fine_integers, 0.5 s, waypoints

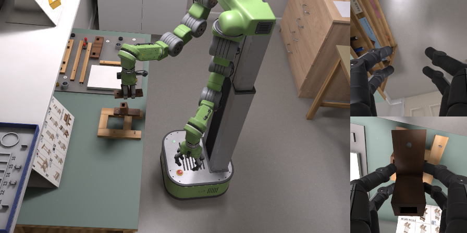R 483 122 222, 0 -4 -100, -6 100 -4, 37, tips 18 -25 146, 18 28 146, -18 28 146, -18 -26 146. L 241 503 140, -1 0 -100, -88 47 1, 50, tips 18 33 146, 18 -33 147, -18 -33 147, -18 33 147. Base. Camera 586 1429 1579, -17 -63 -76, -98 15 10
48341,12248,22164,868,-31361,615,3744,1843,-2523,14605,1842,2821,14618,-1842,2787,14602,-1842,-2570,14583,24102,50258,14044,16163,-26858,-68,5015,1847,3296,14647,1842,-3319,14696,-1842,-3334,14681,-1842,3316,14688,0,0,0

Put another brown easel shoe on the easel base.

47513,18318,20902,-2130,-31268,550,2277,1843,-134,13707,1842,-740,13054,-1842,-812,13002,-1842,820,13180,24127,50191,14060,16164,-26862,-58,5129,1847,3380,14648,1842,-3376,14696,-1842,-3394,14681,-1842,3363,14691,45,-18,0
